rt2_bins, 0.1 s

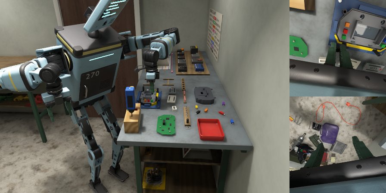R 352 -376 144, 1 0 -100, 17 99 0, 70. L 425 145 109, 0 -1 -100, -63 78 -1, 10. Base. Camera 1247 -680 650, -66 61 -44, 70 72 -4

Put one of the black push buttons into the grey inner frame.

0 128 128 128 128 128 128 93 109 127 125 128 128 128 255 128 128 128
